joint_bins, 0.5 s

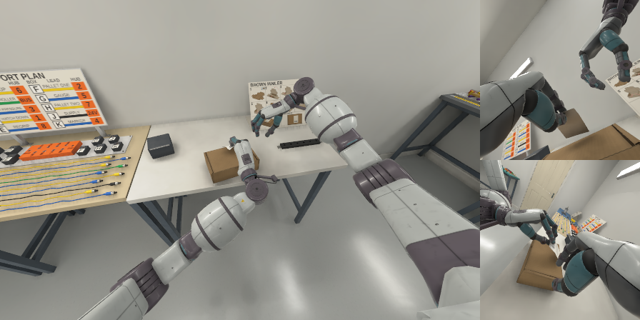R joints 74 33 -35 69 99 -89 -68, 800 -197 1025, 0 26 -97, -2 97 26, 32, tips 21 32 153, 30 84 155, 6 84 154. L joints 45 10 -57 100 -74 -75 79, 740 -60 1012, 89 26 -37, -35 -12 -93, 0, tips 22 -43 152, 30 -59 154, 5 -62 154. Torso joints 509. Base. Head -7 45. Camera 176 -9 1482, 70 -9 -71, -12 -99 0

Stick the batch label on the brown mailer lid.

128 128 128 127 128 128 127 68 128 128 128 128 128 128 128 128 128 128 128 128 128 128 128 128 0 128 128 128 128 128 128 128 128 128 128 128 128 128 128 128
